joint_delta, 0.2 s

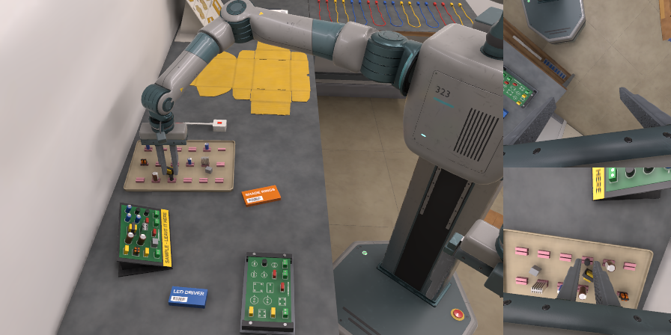R joints 96 81 -117 87 -88 69 -37, 492 -655 54, 0 1 -100, 68 -73 0, 24. L joints 115 43 -95 106 111 -97 63, 559 225 362, 0 0 -100, 0 100 0, 128. Torso joints 700. Base. Camera 1044 204 992, -53 -50 -68, -69 73 1

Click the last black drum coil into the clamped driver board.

R485494494499493481508500 B500500500
